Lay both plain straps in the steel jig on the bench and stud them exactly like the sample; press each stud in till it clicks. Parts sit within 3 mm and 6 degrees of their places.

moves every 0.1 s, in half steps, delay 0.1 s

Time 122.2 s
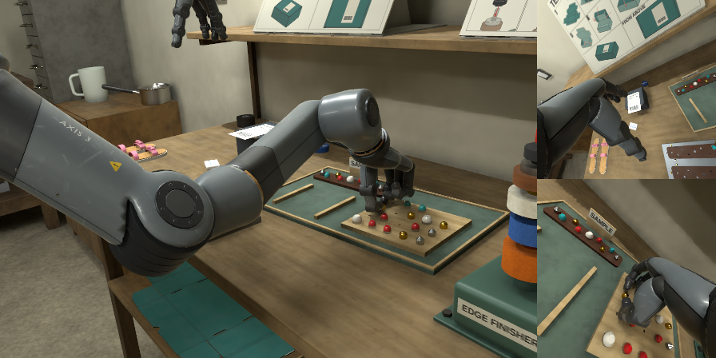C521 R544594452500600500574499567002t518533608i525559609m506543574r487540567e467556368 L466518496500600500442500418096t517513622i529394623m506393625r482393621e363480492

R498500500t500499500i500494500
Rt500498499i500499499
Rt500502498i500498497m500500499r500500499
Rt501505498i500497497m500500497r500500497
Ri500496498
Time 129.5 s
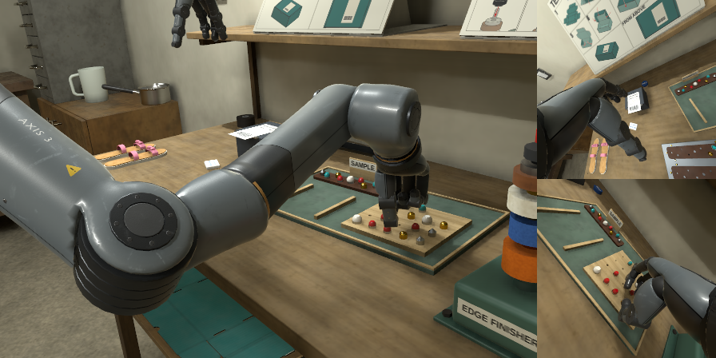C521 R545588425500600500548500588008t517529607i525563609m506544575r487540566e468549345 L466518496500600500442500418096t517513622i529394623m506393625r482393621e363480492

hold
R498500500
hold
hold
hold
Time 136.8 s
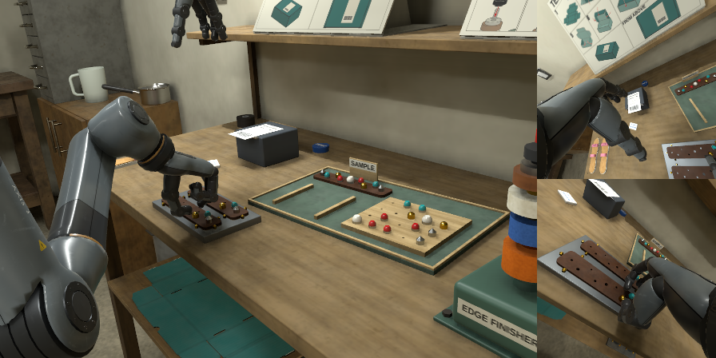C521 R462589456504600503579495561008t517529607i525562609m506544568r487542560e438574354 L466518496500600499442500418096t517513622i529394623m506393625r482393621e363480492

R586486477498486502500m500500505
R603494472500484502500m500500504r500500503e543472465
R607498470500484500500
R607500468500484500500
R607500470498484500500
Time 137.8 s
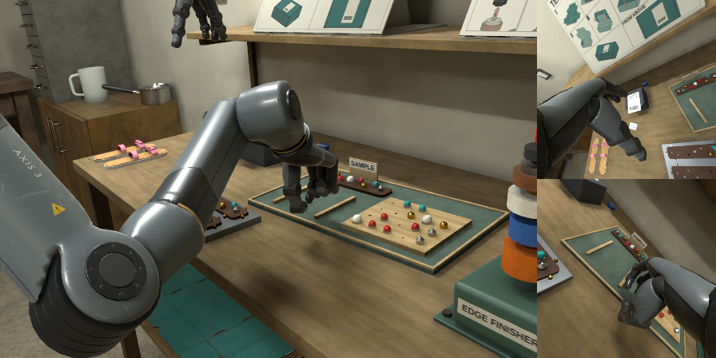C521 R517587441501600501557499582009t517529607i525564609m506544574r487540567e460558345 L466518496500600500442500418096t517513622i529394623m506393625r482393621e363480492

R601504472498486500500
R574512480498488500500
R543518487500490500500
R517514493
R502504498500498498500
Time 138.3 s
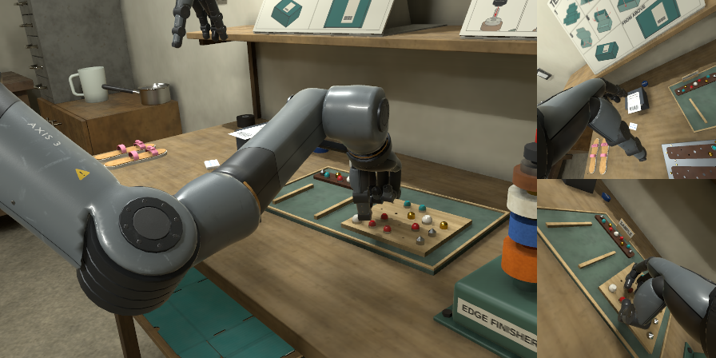C521 R537590436499600500547500588009t517529607i525564609m506544574r487540567e467552348 L466518496500600500442500418096t517513622i529394623m506393625r482393621e363480492

R498500500
hold
R500502500
R498514500
R498526500t501502500i500498500
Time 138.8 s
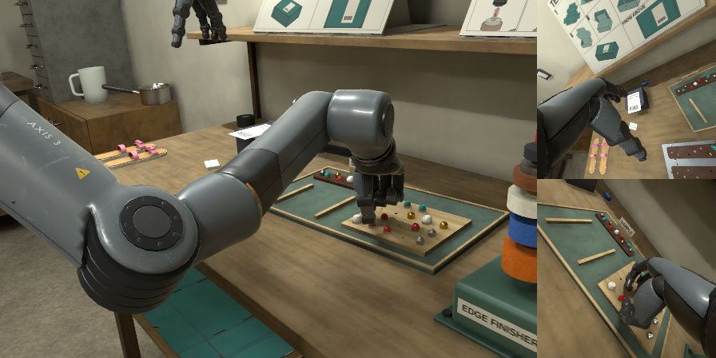C521 R537591436500600500546500589009t517529607i525564609m506544574r487540567e466552348 L466518496500600500442500418096t517513622i529394623m506393625r482393621e363480492

R498522500t501505500i500495500
R500512500t500504500
Ri500495500
Rt500502500i500495500
Ri499495500
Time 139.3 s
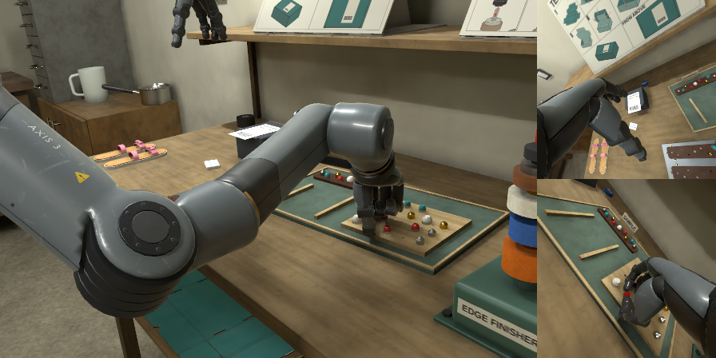C521 R536594435500600500546500589001t517533607i525558609m506544574r487540567e466553348 L466518496500600500442500418096t517513622i529394623m506393625r482393621e363480492

Rt500499500i500499500
Rt501501499i500498498m500500499r500500499
Rt501504497i500496496m500500497r500500497
Rt501505498
Rt501506498i500494497m500500497r500500497
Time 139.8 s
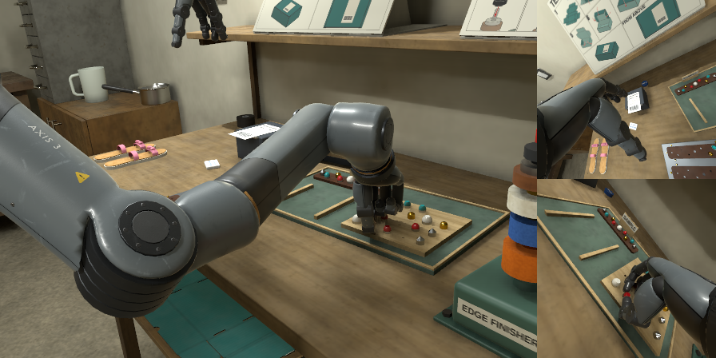C521 R537594436500600500546500589001t517533607i525557609m506544572r487540564e466553348 L466518496500600499442500418096t517513622i529394623m506393625r482393621e363480492

R498496500m500500497r500500497
R498490500m500500497r500500497
R500484500m500500497r500500497
R496474502t501505498m500500497r500500497
R485466507
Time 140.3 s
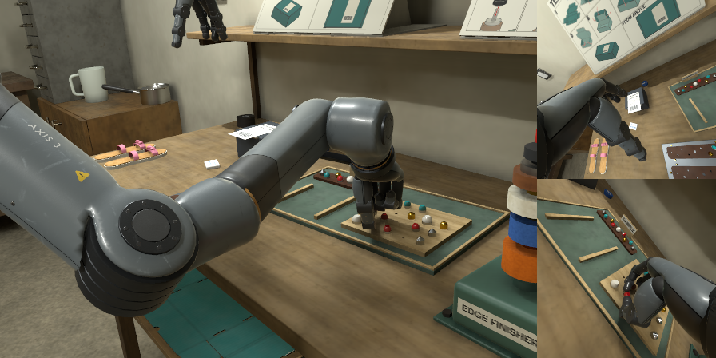C521 R536591436500600500546500589000t517534607i525557609m506544567r487540560e466553348 L466518496500600500442500418096t517513622i529394623m506393625r482393621e363480492

R458472523500506500500m500500497r500501498
R431480541500510500500
R412490551500514500500
R404498553502518498500m500501498r500501499
R402500552502518498500
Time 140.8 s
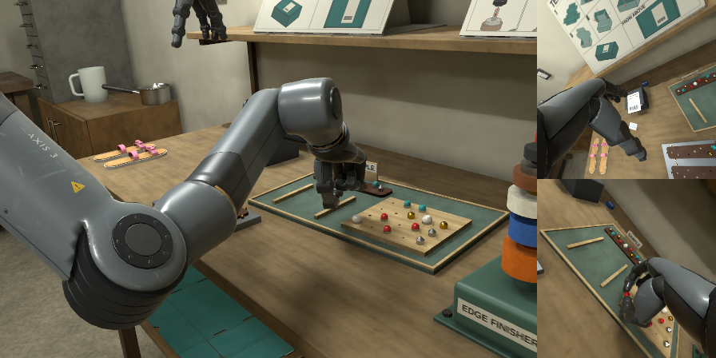C521 R517587446501600501556499583000t517534607i525557609m506544564r487541557e461558348 L466518496500600499442500418096t517513622i529394623m506393625r482393621e363480492

R403500555502518498500
R403500555502520500500
R403500555500520500500
R403500555500518498500
R404500553502518498500
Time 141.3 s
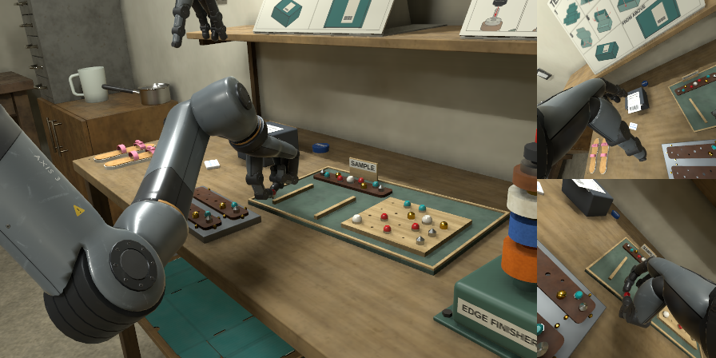C521 R494587459503600502569497572001t517534607i525557609m506545563r487542557e455565356 L466518496500600500442500418096t517513622i529394623m506393625r482393621e363480492

R412502549502518498500
R424508542500518500500
R450516528500516500500
R473522516502512500500
R490516505
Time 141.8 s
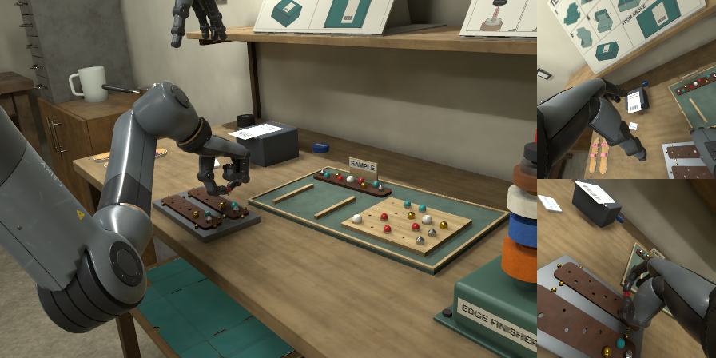C521 R474590471504600503581495559001t517534607i525557609m506545563r487542557e445572369 L466518496500600499442500418096t517513622i529394623m506393625r482393621e363480492

hold
hold
hold
R496504500t501506498i499492495m500500501r500501500
R494510500t501508497i499490494
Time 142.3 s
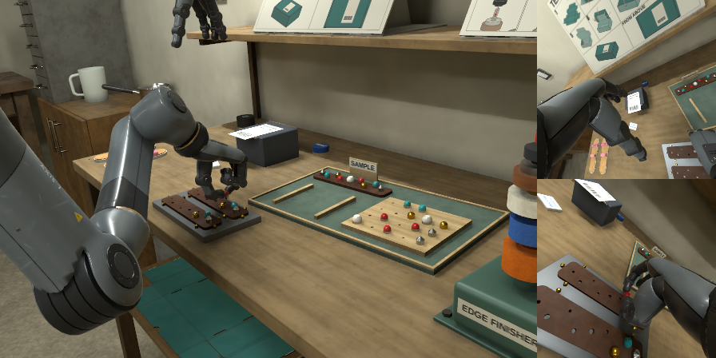C521 R474591471504600503581495559001t517534607i525557609m506545563r487542557e445572368 L466518496500600499442500418096t517513622i529394623m506393625r482393621e363480492

R496514500
R498514500t502509497i499489494
hold
R500508500498502500500
hold
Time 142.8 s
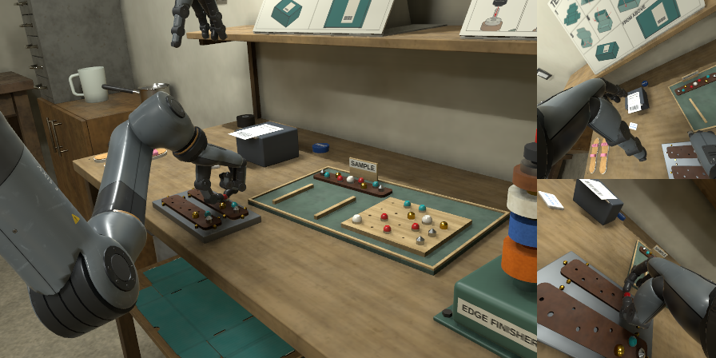C521 R473592471504600503581495558001t516534607i525556609m506545564r486543557e444572368 L466518496500600500442500418096t517513622i529394623m506393625r482393621e363480492

hold
R500500498
R500496498
R500494500
R500496500
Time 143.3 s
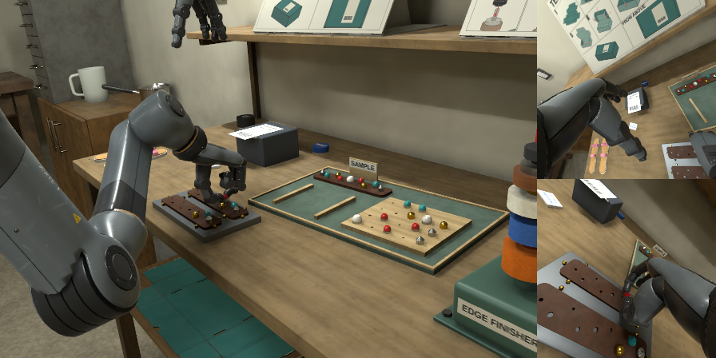C521 R473592471504600503581495558001t516534608i525556610m506545564r486543557e444572368 L466518496500600499442500418096t517513622i529394623m506393625r482393621e363480492

R500504498
R500512498
R500510500
hold
hold
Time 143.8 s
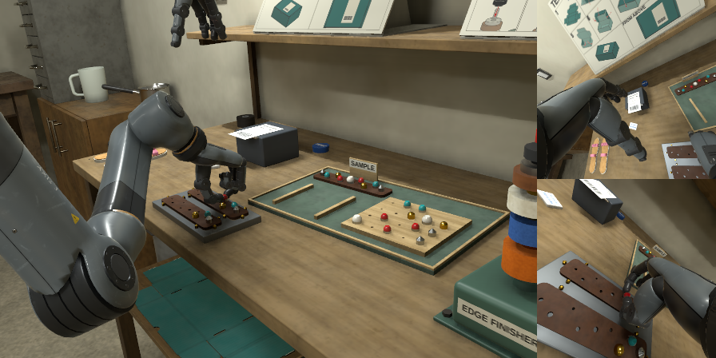C521 R473592470504600503581495558001t516533607i525556609m506545564r486543557e444572368 L465517496501600500442500418096t517513622i529394623m506393625r482393621e363480492

R500502500
R500496500
R502494502
R504496502
R502506500
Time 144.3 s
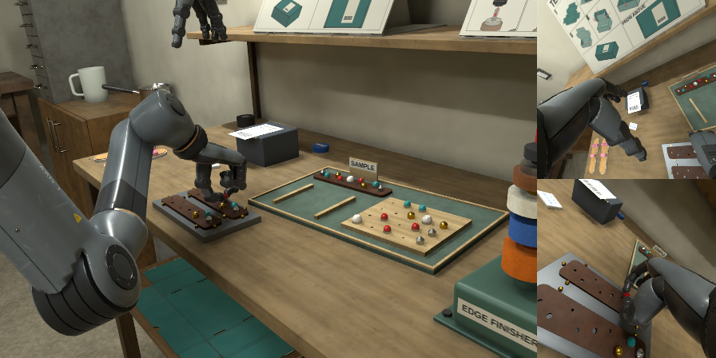C521 R474592471504600503581495558001t516534608i525556610m506545564r486543557e444572369 L466518496500600499442500418096t517513622i529394623m506393625r482393621e363480492

R500512500
hold
R500508498
hold
hold
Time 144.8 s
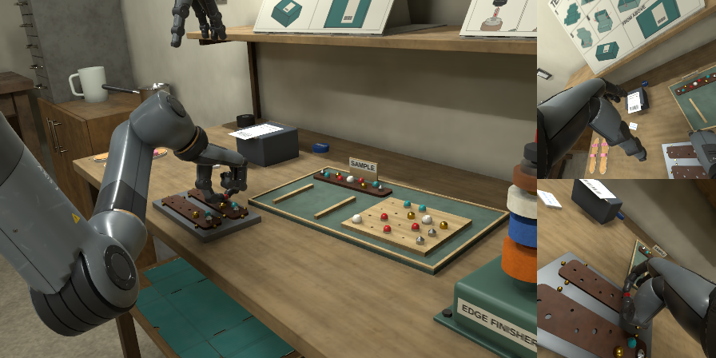C521 R474592471504600503581495558001t516533607i525556609m506545564r486543557e444572368 L466518496500600500442500418096t517513622i529394623m506393625r482393621e363480492

R498502500e506496496
R498496500
R496494500
R494496500
R496506500
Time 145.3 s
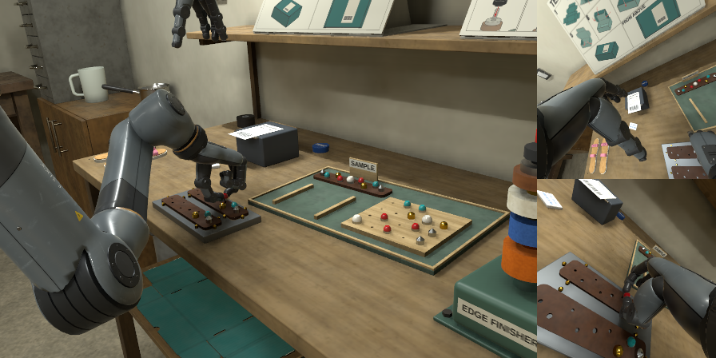C521 R473592471504600503581495558001t516534608i525556610m506545564r486543557e445572368 L466518496500600499442500418096t517513622i529394623m506393625r482393621e363480492

R498512500
R500510500
hold
hold
R500502500
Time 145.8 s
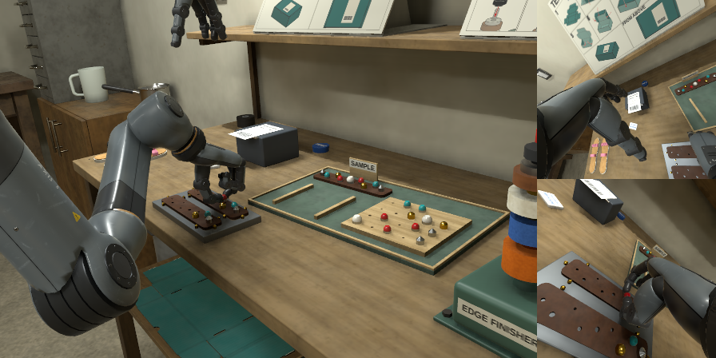C521 R473592471504600503581495558001t516533607i525556609m506545564r486543557e445572368 L466518496500600500442500418096t517513622i529394623m506393625r482393621e363480492

R500496500
R498494500
R498496498
R498504498t503510496i499489492m500500499
R500512498
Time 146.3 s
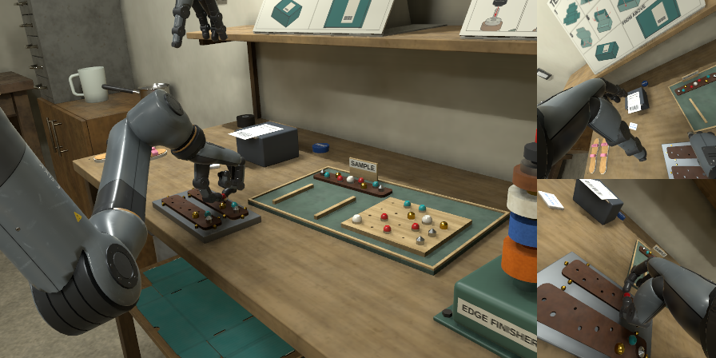C521 R472592470504600503581495558001t516534608i525556610m506545564r486543557e444572368 L466518496500600499442500418096t517513622i529394623m506393625r482393621e363480492

R500510500
hold
hold
R500496500
R500486500
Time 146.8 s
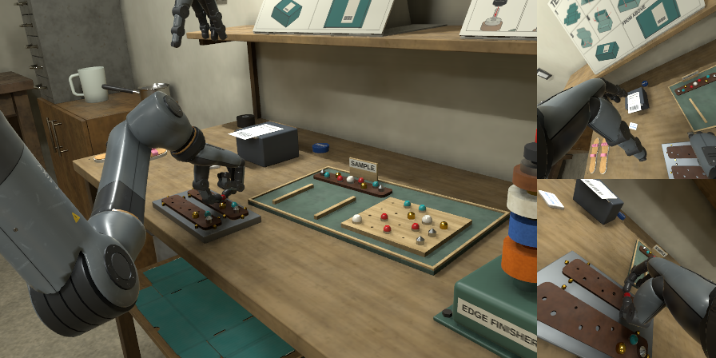C521 R472592470504600503581495558001t517533607i525556609m506545563r486543557e444572368 L466518496500600500442500418096t517513622i529394623m506393625r482393621e363480492

R502486500
hold
hold
hold
R502502502
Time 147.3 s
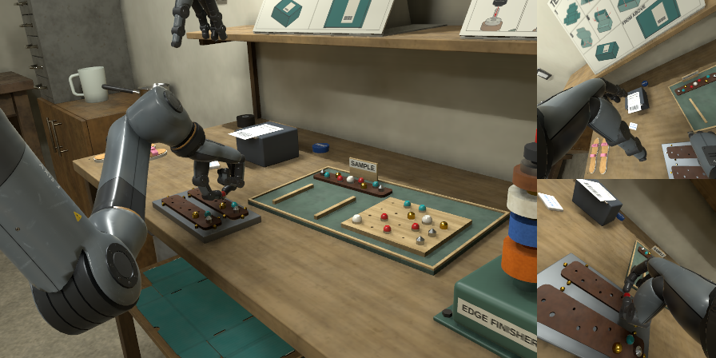C521 R473590470504600503581495558001t517533608i525556609m506545563r486543557e445572369 L466518496500600500442500418096t517513622i529394623m506393625r482393621e363480492

R504502504
R502504504
R500506502
R500510500
R500512498
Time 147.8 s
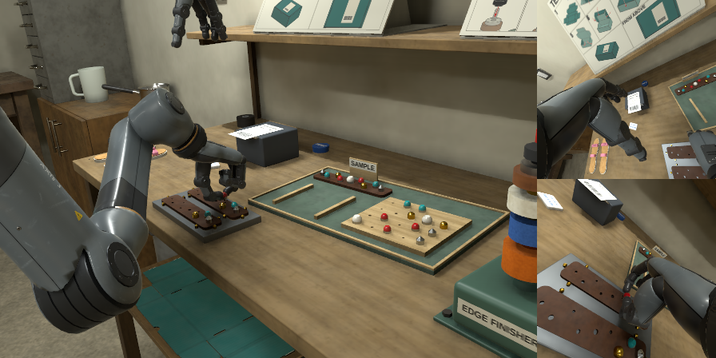C521 R473591471504600503581495558001t517533608i525556609m506545563r486543557e445572369 L466518496500600500442500418096t517513622i529394623m506393625r482393621e363480492

hold
R500502500
hold
hold
R500504500
R500510500
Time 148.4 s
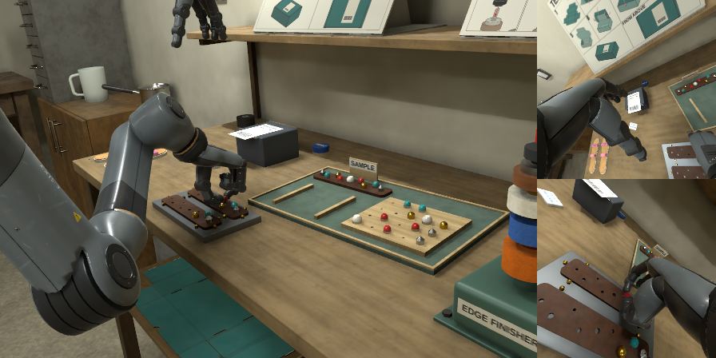C521 R473593471504600503581495558001t517533608i525556609m506545563r486543557e444572368 L466518496500600500442500418096t517513622i529394623m506393625r482393621e363480492

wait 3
R500506500
Rt502507498i499492495
R500502500t501502499i500497498
R500500500t500499500i500501500
R500498500t500498500
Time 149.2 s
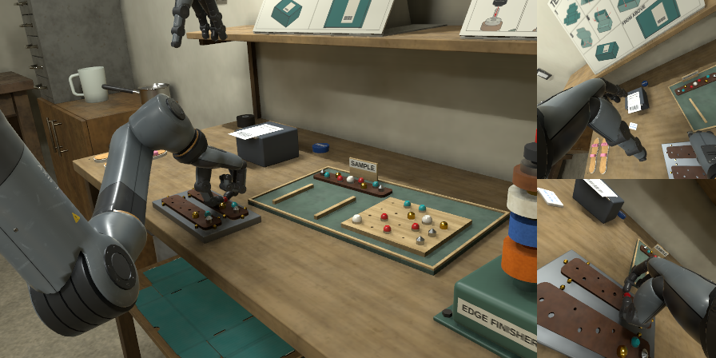C521 R473594471504600503581495558001t517533607i525556609m506545563r486543557e444572368 L466518496500600500442500418096t517513622i529394623m506393625r482393621e363480492

R500496500t500498500i500502500
R500490500t500497500i500503500
R502482500t500496500i500507500m500499502r500499501
R508474497500498500500t500498500m500499506r500499505
R521470492r500498506
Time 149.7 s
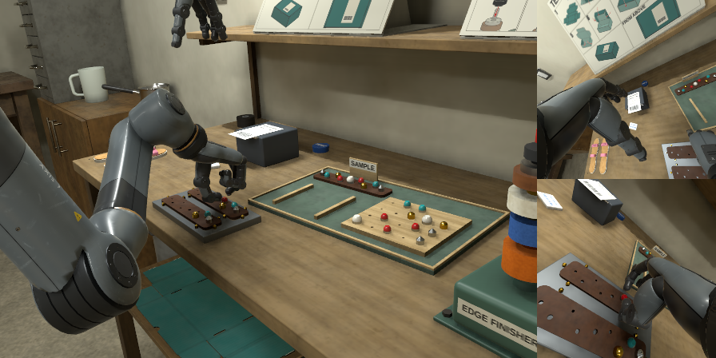C521 R473591471504600503581495558008t517529607i525562609m506544564r487542558e444572369 L466518496500600500442500418096t517513622i529394623m506393625r482393621e363480492

R552478478500496502500i500501500m500500506r500498506
R581486464t501500500m500500506r500499505e532484470
R596494457498496502500m500500505
R600498458498496500500m500500503r500500502
R598500457498496500500
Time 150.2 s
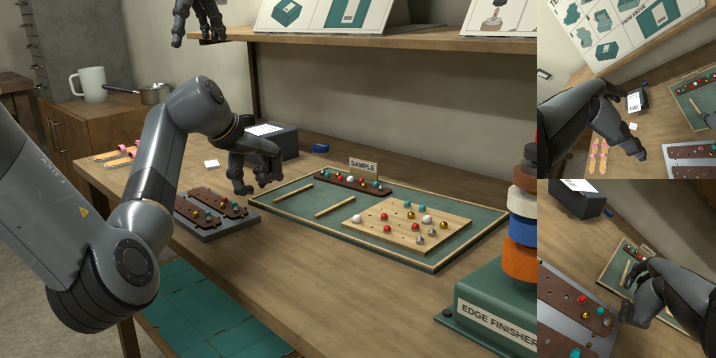C521 R495586462503600502579497562009t517529607i525564609m506544574r487540566e452568362 L466518496500600500442500418096t517513622i529394623m506393625r482393621e363480492

R596500457500496502500m500500501
R598500457500496502500
R598500457
R598500457498496500500
R598500457498496500500
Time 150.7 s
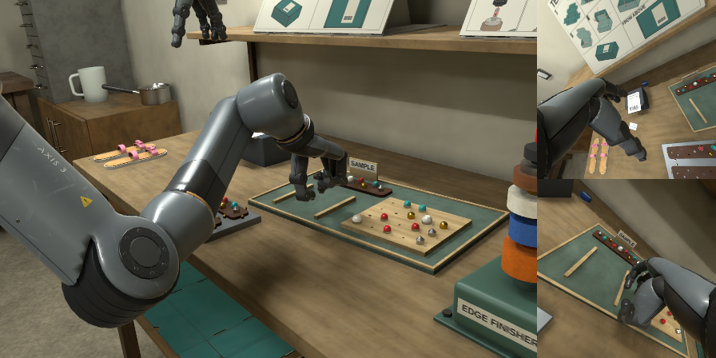C521 R521587450501600501576499565009t517529607i525564609m506544575r487540566e460562357 L466518496500600500442500418096t517513622i529394623m506393625r482393621e363480492

R598500457500496500500
R591504459500496500500
R569512469
R541516483500498500500
R517514493
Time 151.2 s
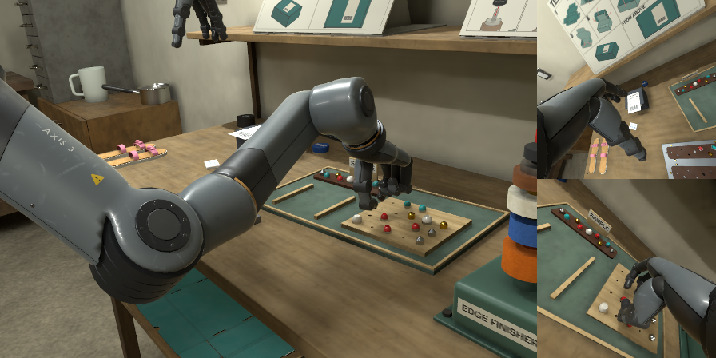C521 R542589441500600500574500567009t517529607i525564609m506544575r487540566e466556357 L466518496500600500442500418096t517513622i529394623m506393625r482393621e363480492

hold
hold
hold
hold
hold
R500516500
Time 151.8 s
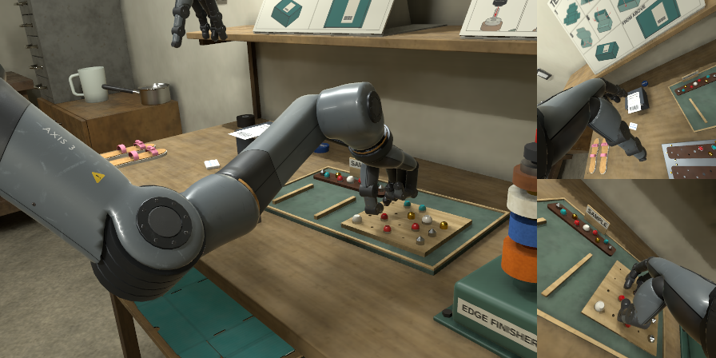C521 R543590441500600500574500567009t517529607i525564609m506544575r487540566e466556357 L466518496500600500442500418096t517513622i529394623m506393625r482393621e363480492

R500530498t500502500i500497500
R500524498500502500500t500505500i500495500
R500512500t500504500i500495500
Ri500495500
Rt500502500i500495500
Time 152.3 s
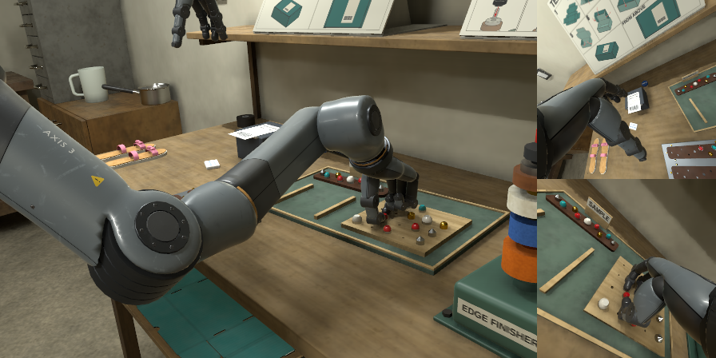C521 R543595441500600500574500567002t517532607i525559609m506544575r487540566e465557358 L466518496500600500442500418096t517513622i529394623m506393625r482393621e363480492

Rt500502500i500495500
Rt500499499i500499498
Rt501502498i500497497m500500498r500500498
R500500498t501505497i500495496m500500497r500500497
Rm500500497r500500497
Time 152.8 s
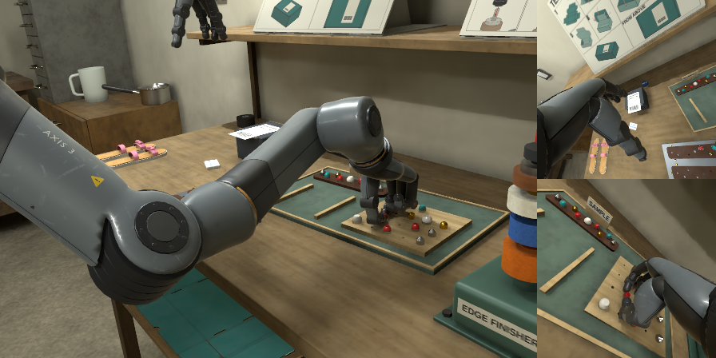C521 R543595441500600500574500567001t518533607i525557609m506544574r487540565e465557358 L466518496500600499442500418096t517513622i529394623m506393625r482393621e363480492

Rt500505498i499493497m500500497r500500497
Rm500500497r500500497
Rt501505499m500500497r500500497
Rm500500497r500500497
hold
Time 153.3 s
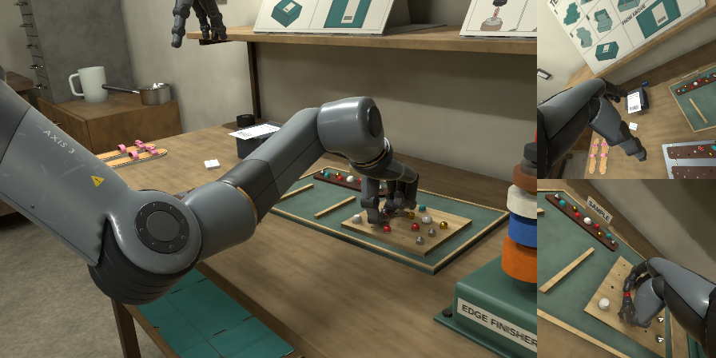C521 R543594441500600500574500567000t517533607i525556609m506544569r487540560e465557358 L466518496500600499442500418096t517513622i529394623m506393625r482393621e363480492

R500494500m500500497r500501498
R500488500
R498478500m500500497r500501498
R492468501
R471468508e501496488
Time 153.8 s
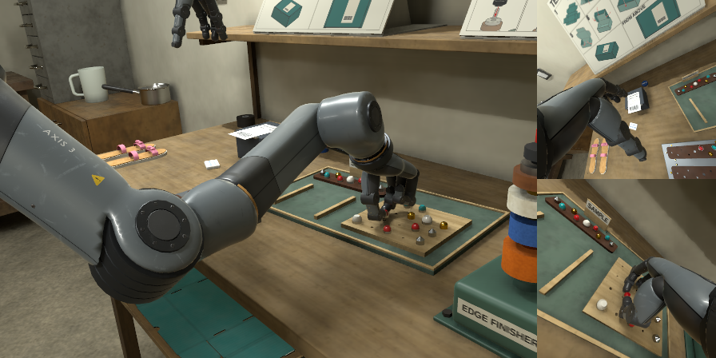C521 R543591441500600500575500567000t517534607i525556610m506544565r487541557e466556357 L466518496500600500442500418096t517513622i529394623m506393625r482393621e363480492

R436476517m500501499r500502499
R410486523500502500500
R398492526500504498500
R394498528500504498500
R391500530
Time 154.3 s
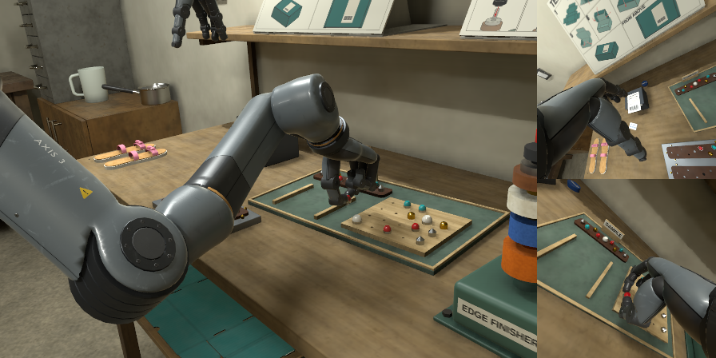C521 R522586446502600501576498565001t517533607i525556610m506545563r486543556e459562353 L466518496500600499442500418096t517513622i529394623m506393625r482393621e363480492

R391500530502504500500
R394500528
R394500528500504500500
R394500528500504500500
R391500530
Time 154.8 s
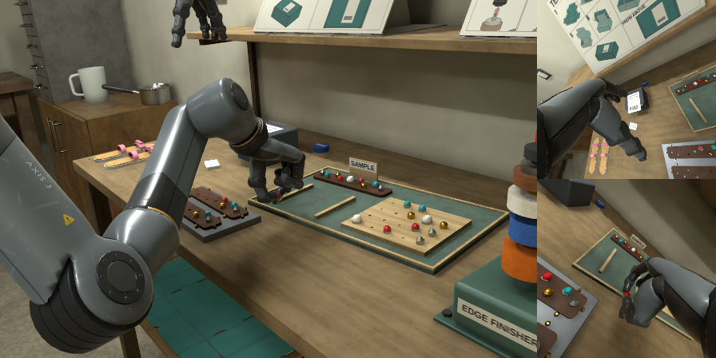C521 R493586454503600502578497562001t517533607i525556610m506545563r486543556e449569355 L466518496500600500442500418096t517513622i529394623m506393625r482393621e363480492

R394500528500502500500e474516520
R400502526500504498500e476514522
R408504525502504498500e474516524
R428512518
R457520511500502500500
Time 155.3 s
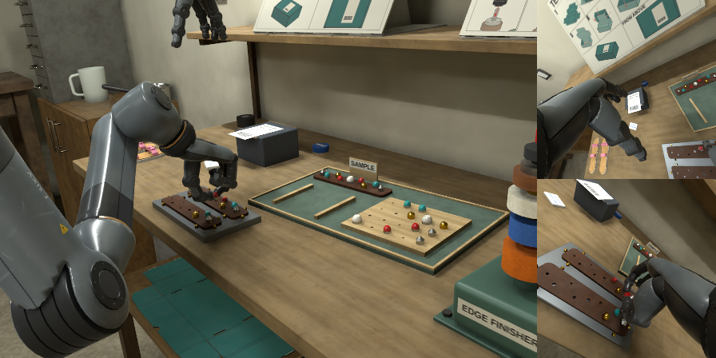C521 R466587461505600503580494560001t517533607i525556610m506545563r486543556e442573360 L466518496500600500442500418096t517513622i529394623m506393625r482393621e363480492

R480520504
hold
R500502500500500502500
hold
R500500500
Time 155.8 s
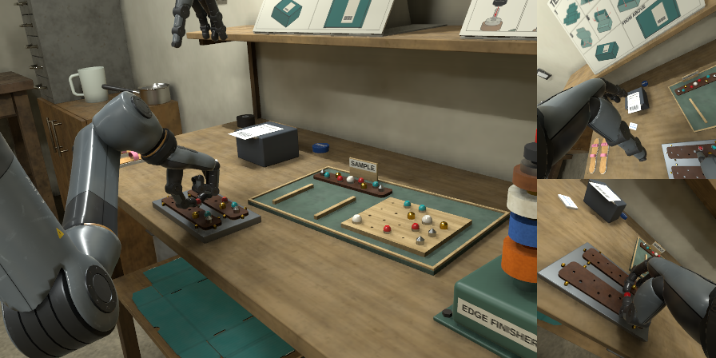C521 R462590462504600503581495559001t517533607i525556610m506545563r486543556e440574361 L466518496500600500442500418096t517513622i529394623m506393625r482393621e363480492

R500504502t501507497i499490493
R498510504t502508497
R498512504t502510497i499488493
R498514500
R500512500
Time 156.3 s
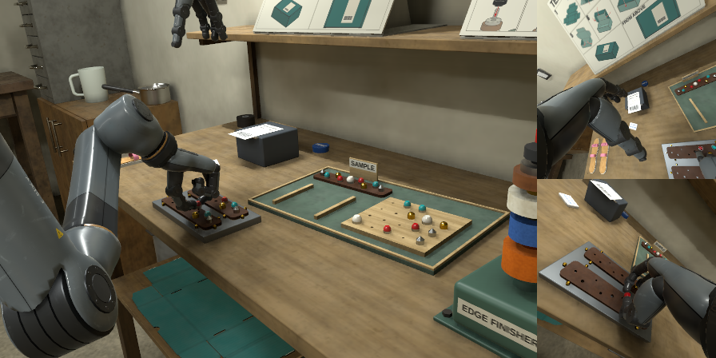C521 R462592463504600503581495559001t517533607i525556610m506545563r486543556e440574361 L466518496500600500442500418096t517513622i529394623m506393625r482393621e363480492

R500506500t502510496
hold
hold
R500506500
R500510500
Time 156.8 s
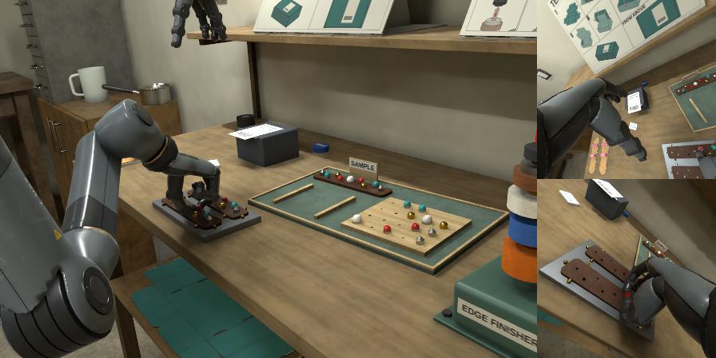C521 R461593463504600503581495559000t516534608i525556610m506545563r486543556e439574360 L466518496500600500442500418096t517513622i529394623m506393625r482393621e363480492

R500510500
hold
hold
R500504500t502505498i500494496
R500500500t500501500i500500501
R500498500t500499500i500501500
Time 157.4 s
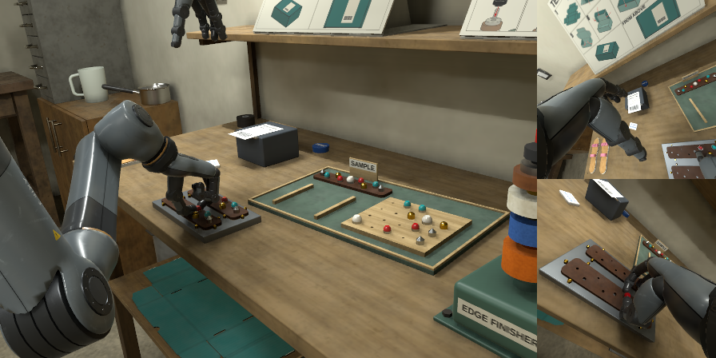C521 R461594463504600503581495559001t516533608i525556610m506545563r486543556e439574360 L466518496500600500442500418096t517513622i529394623m506393625r482393621e363480492

R500496500t500498500i500502500
R500490500t500497500i500503500
R502482500t500497500i500503500
R508474499t501494500i501509499m500499504r500498504
R521470494500498500500t501496500i501507499m500500506r500499505
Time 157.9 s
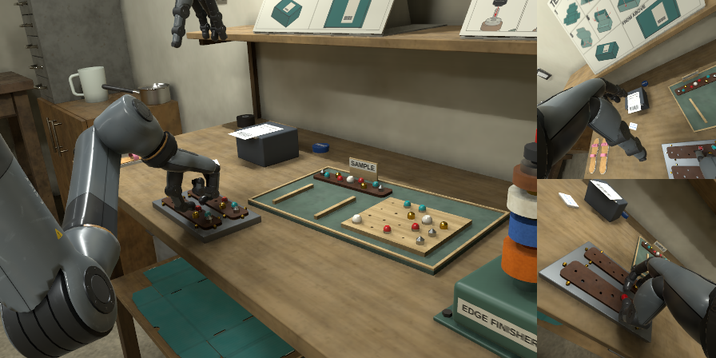C521 R462590463504600503581495559008t517529608i525561610m506545564r486543557e440574361 L466518496500600500442500418096t517513622i529394623m506393625r482393621e363480492

R553478484498496500500t501498500m500500506r500499505
R584486474498496502500m500500506r500499505e532482476
R599494470m500499505r500499505e535478469
R599498470500496502500m500499504r500499504e530480470
R599500470m500500502e528482474
